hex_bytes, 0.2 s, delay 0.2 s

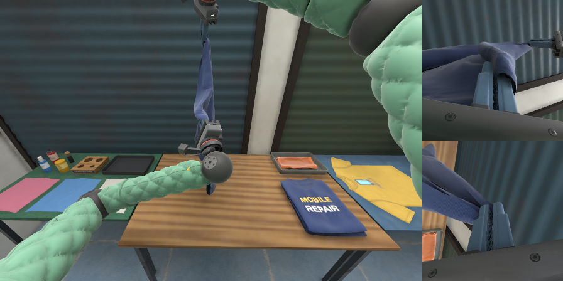R -34 -77 790, -15 80 58, -45 -57 68, 4. L -34 193 515, -24 -36 90, 34 -90 -27, 3. Base. Head 0 29. Camera 1532, 0 49 87, 100 0 0

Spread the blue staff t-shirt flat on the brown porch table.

8028638987ED8A1856FFF8768A78248D57BE6B3FFF800800800800800
